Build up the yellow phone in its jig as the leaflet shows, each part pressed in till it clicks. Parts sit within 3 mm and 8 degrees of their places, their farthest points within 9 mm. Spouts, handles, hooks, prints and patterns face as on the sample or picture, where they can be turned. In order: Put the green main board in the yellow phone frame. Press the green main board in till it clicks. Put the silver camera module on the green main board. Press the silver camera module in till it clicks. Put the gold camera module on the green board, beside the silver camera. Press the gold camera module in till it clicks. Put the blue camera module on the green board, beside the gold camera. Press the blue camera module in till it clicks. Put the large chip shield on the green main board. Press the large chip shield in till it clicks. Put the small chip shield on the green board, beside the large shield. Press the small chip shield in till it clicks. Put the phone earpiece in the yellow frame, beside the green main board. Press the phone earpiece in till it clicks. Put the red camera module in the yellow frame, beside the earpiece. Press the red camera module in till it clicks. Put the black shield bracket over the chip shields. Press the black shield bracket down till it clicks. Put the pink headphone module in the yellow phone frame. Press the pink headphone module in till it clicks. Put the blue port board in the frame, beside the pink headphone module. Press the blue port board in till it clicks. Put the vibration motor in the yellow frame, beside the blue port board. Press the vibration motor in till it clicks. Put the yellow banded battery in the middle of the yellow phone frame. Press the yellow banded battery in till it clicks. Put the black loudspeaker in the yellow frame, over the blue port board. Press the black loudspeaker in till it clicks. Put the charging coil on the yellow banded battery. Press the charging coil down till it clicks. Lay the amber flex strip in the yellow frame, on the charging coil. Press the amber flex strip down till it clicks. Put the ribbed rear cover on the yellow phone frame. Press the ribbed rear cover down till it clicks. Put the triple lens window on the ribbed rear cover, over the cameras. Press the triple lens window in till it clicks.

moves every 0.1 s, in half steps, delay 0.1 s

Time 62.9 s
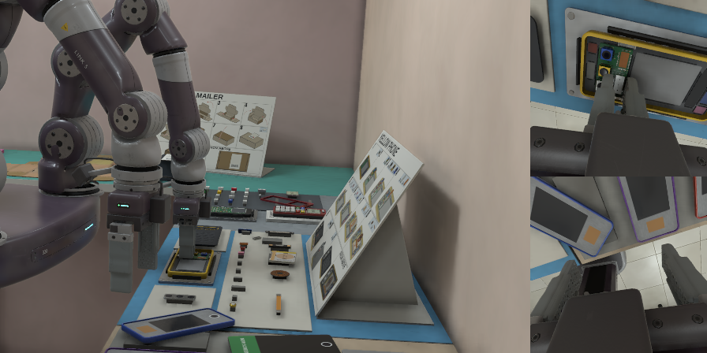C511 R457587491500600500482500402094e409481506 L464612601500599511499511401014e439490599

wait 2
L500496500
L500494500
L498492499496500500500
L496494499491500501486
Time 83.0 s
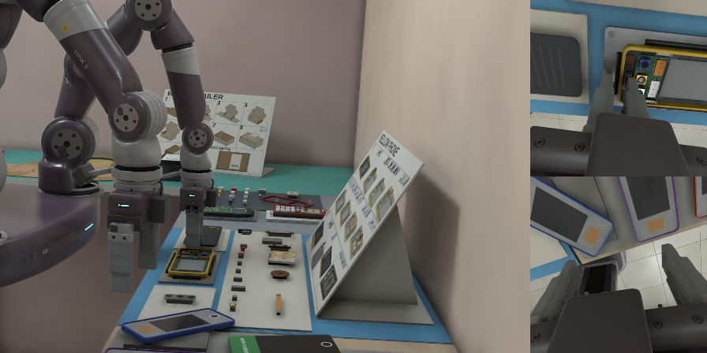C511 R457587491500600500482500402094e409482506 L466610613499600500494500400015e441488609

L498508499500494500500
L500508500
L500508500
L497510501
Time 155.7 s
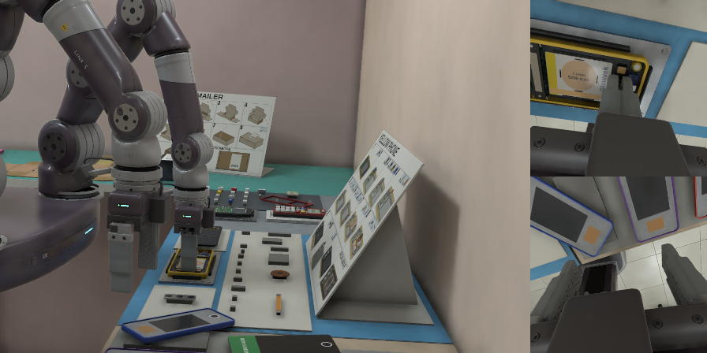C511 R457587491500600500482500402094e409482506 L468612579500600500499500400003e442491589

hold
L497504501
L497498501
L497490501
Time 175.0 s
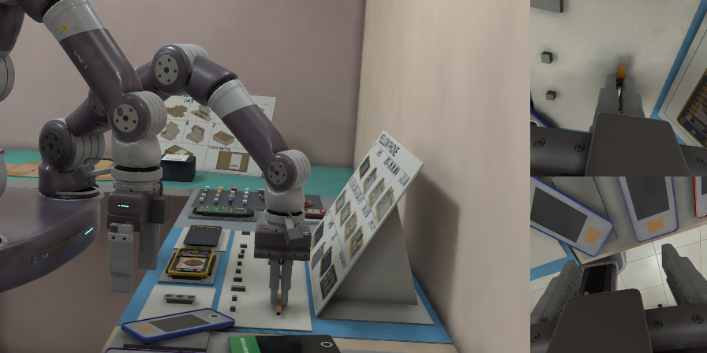C511 R457587491500600500482500402094e409482506 L511613544500600500600500499007e462516571

L497482503
L489484511
L478486523
L461488538502500501500
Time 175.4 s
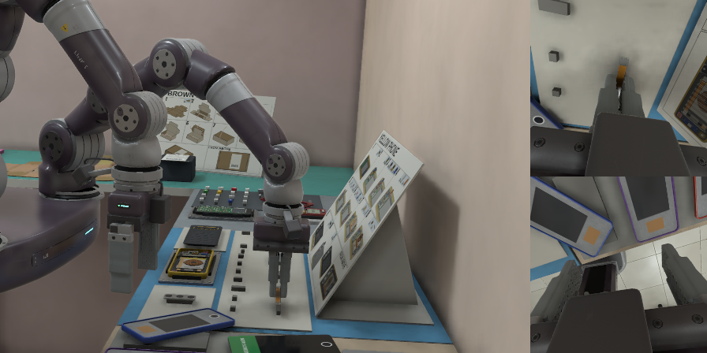C511 R457587491500600500482500402094e409482506 L510610545500600500600500499007e460513572

L445488551
L432490563504500501500
L426490572504500500500
L423492575504500500500
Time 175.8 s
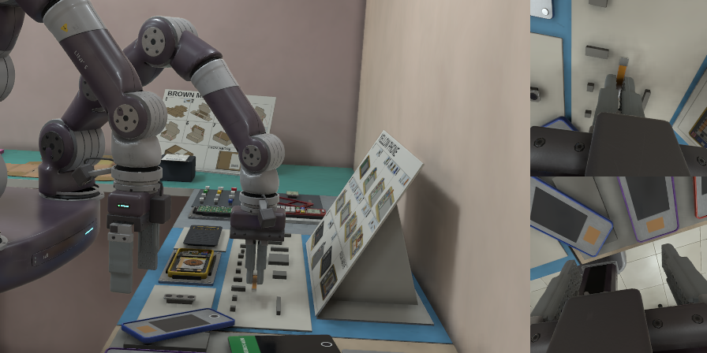C511 R457587491500600500482500402094e409482506 L498608556500600502600500499007e454504578

L423494575
L423496575504500501500
Re500502500 L423498575506500502500e466462532
L421500574
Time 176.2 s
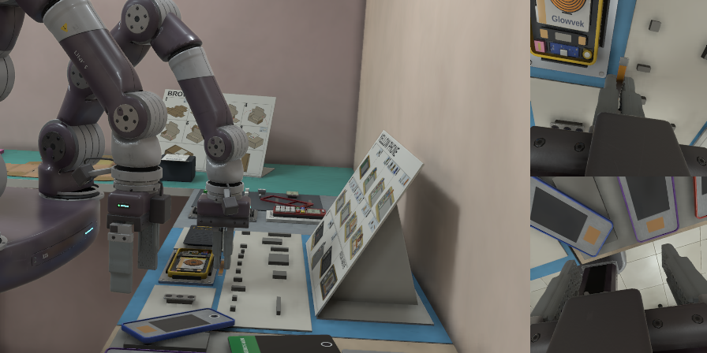C511 R457587491500600500482500402094e409482506 L482607572501600504600499499007e445494586

L423502573504500501500
L430502567504500500500
L441504556
L458506539504500501500
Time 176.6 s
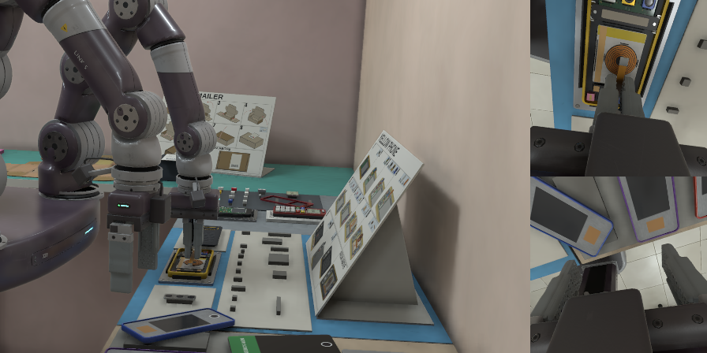C511 R457587491500600500482500402094e409482506 L467607586501600506600499499007e438488592

L473506524
L487504512
hold
hold
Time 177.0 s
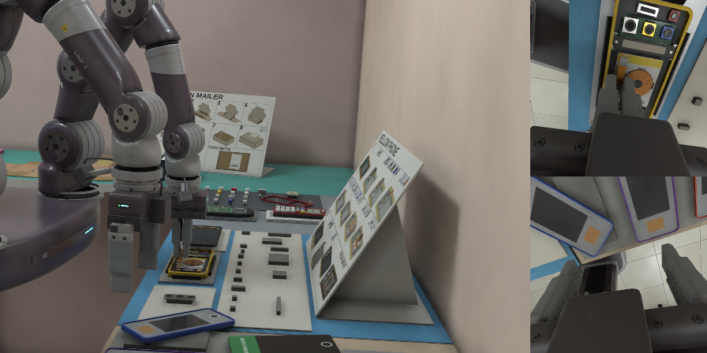C511 R457587491500600500482500402094e409482506 L463609590500600507600500499007e436487595

hold
L497504501
L497510501
L500512500
L500510500
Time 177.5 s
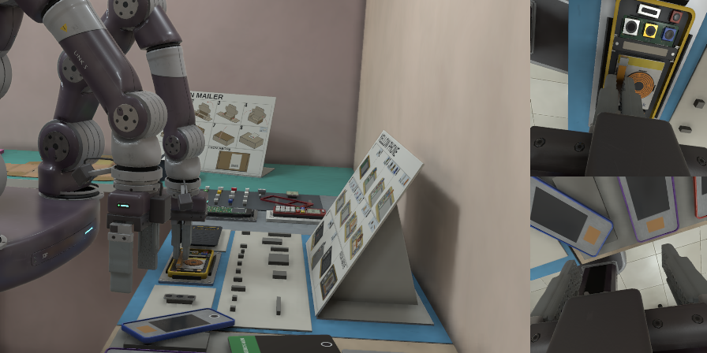C511 R457587491500600500482500402094e409482506 L463610590500600507600500499007e437488594

hold
L497500501500500500503
hold
hold
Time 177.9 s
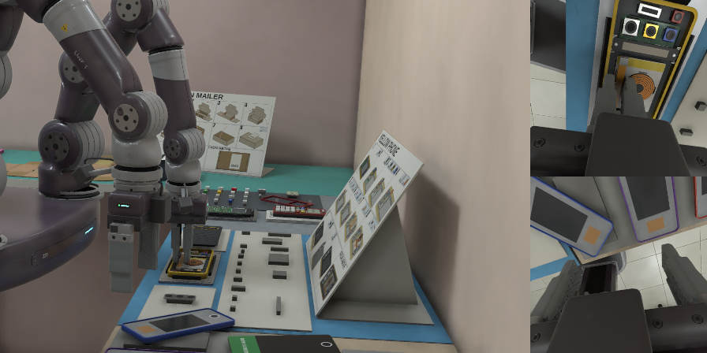C511 R457587491500600500482500402094e409482506 L463611590500600507600500499010e439489594

hold
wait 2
L497496501
L498494499
L499494497498500499500
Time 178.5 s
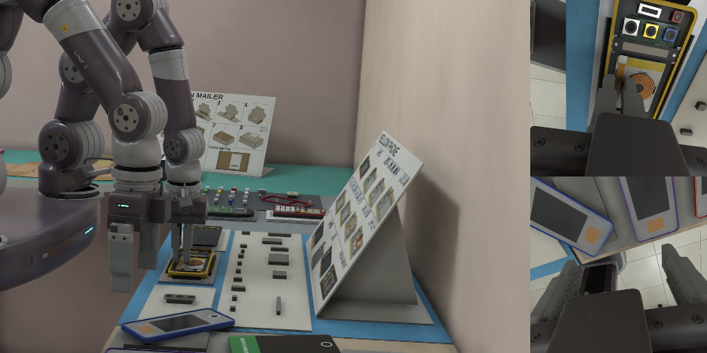C511 R457587491500600500482500402094e409482506 L463611590500600507600500499010e438489594

L500496496496500500490
L499498493491500501500
L499502493489500500500
L500504496
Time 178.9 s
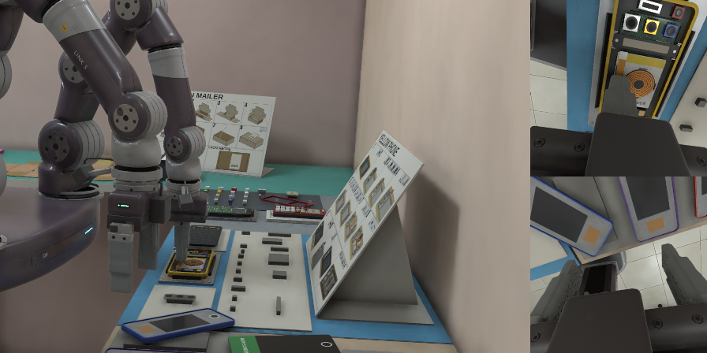C511 R457587491500600500482500402094e409482506 L463610589499600504600501499000e438488594

L498506499
L498506499
L498508499
L498508499
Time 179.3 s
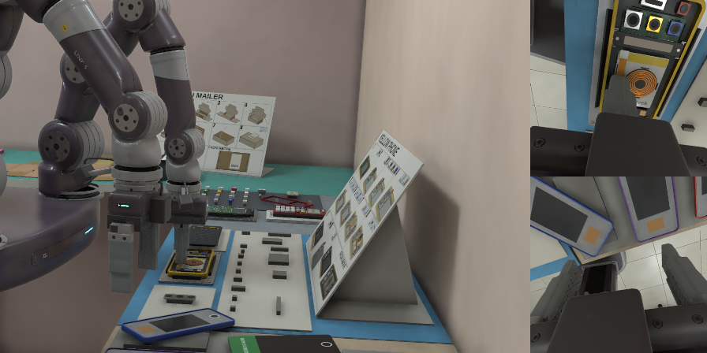C511 R457587491500600500482500402094e409482506 L463612588500600501600500499000e439489595

L497510501
hold
hold
L497504501
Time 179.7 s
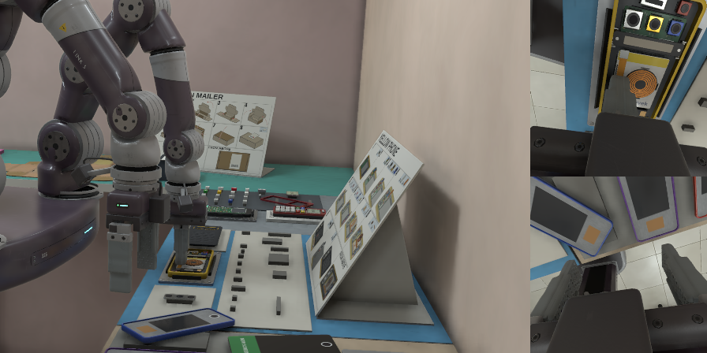C511 R457587491500600500482500402094e409482506 L463612588500600501600500499000e440489594

L497498501
L497492501
L499484504498500499518
L501476513
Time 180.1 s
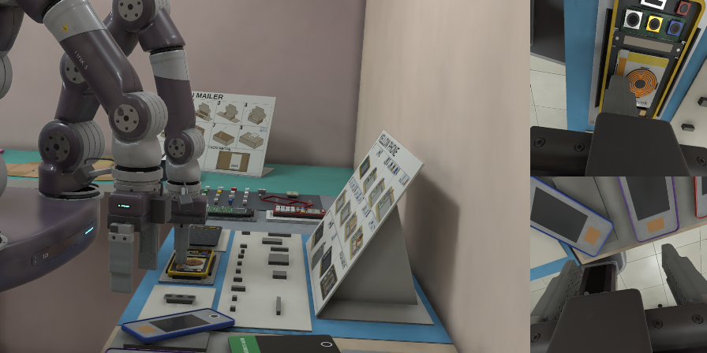C511 R457587491500600500482500402094e409482506 L463611588500600501600500499000e439489595

L501474529500500500525e473486526
L503474553e473488535
L505476573502500501516e479490541
L509480590e488490545
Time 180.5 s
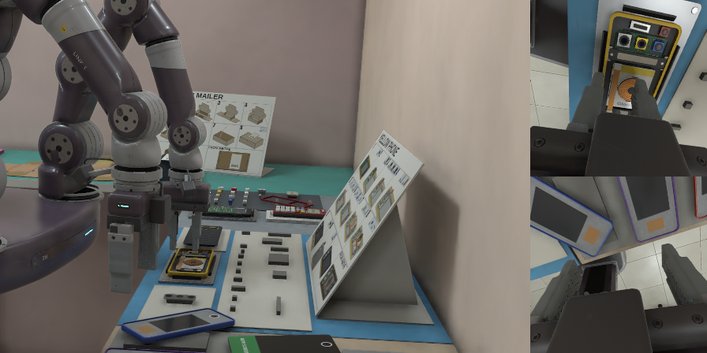C511 R457587491500600500482500402094e408483506 L463606596500600500600500499048e434486600

L512486600500500500516e496496548
L510492603e502500548
L510496605502500501517e507504548
L510502605e513510548
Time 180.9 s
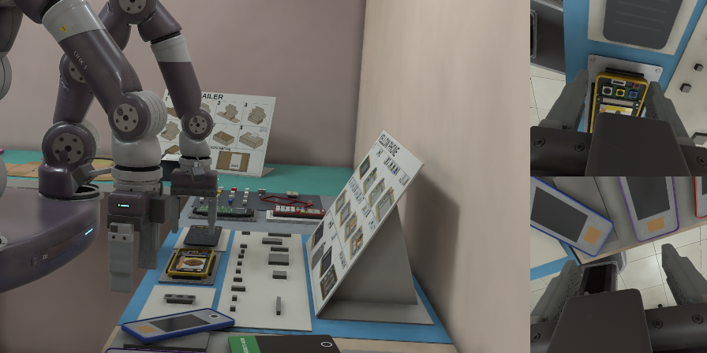C511 R457587491500600500482500402094e409482506 L466603617500600499600500499080e432485610

L510508603e517514550
L510514594e519516549
L507518580e522518543
L506520556e521518534
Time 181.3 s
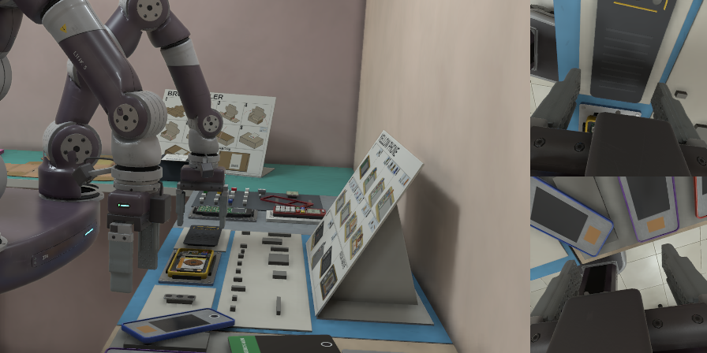C511 R457587491500600500482500402094e408482506 L468606637500600499600500499083e436488621

L503520536e518516525
L501514518e511510511
Re503496497 L498504506503498499500
hold
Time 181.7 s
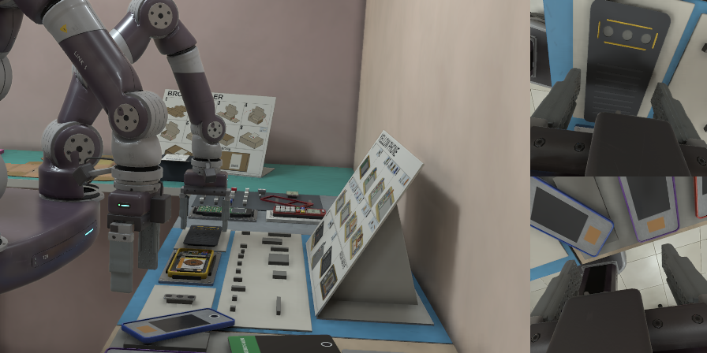C511 R457587491500600500482500402094e408483506 L469609644499600500600501499083e439491626

hold
hold
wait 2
L499498497
hold
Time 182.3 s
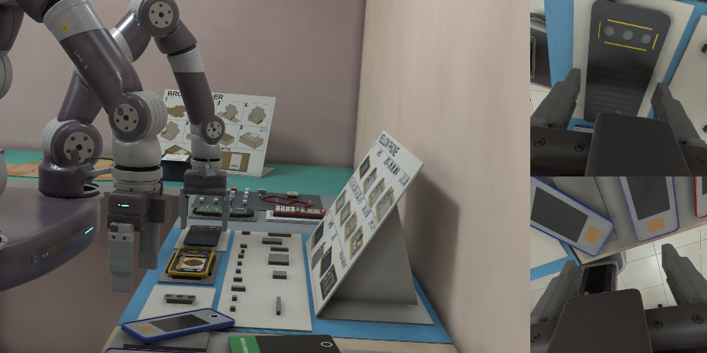C511 R457587491500600500482500402094e409482506 L469609644500600500600500500083e440491626

hold
hold
L498508499
L496516499500502500500
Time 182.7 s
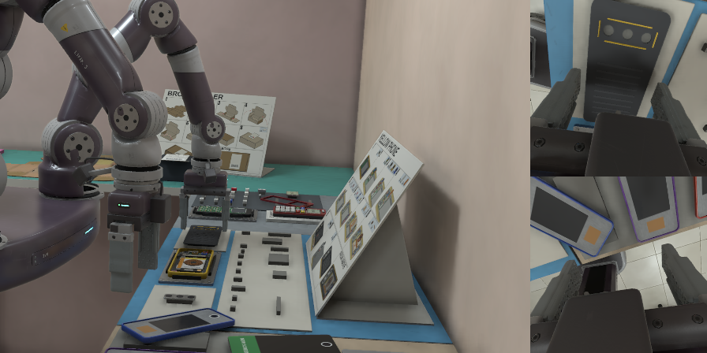C511 R457587491500600500482500402094e409482506 L469609644500600500600500500083e440491626

L496518499
L497514501
Le502508501
L500502500
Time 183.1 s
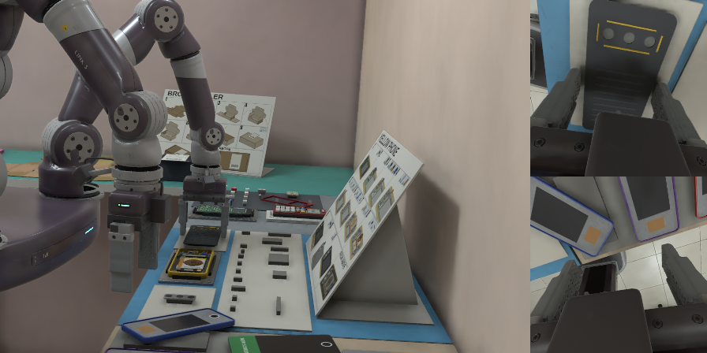C511 R457587491500600500482500402094e409482506 L468613644500600500600500499083e442493628

hold
hold
L498498499500500500490
hold
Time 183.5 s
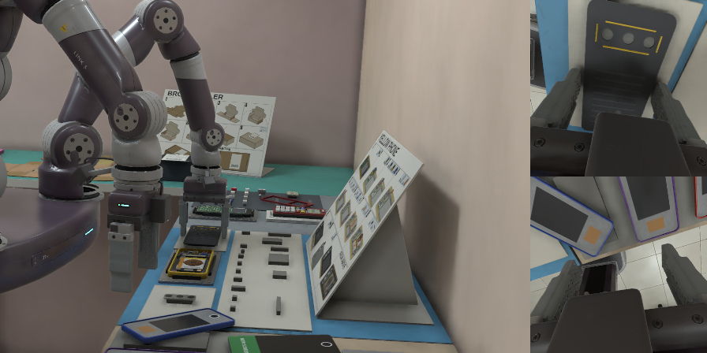C511 R457587491500600500482500402094e408482506 L469613643500600500600500499083e442494628

hold
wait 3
Re510490497 L498494499e506492502
L498488499
L498484499
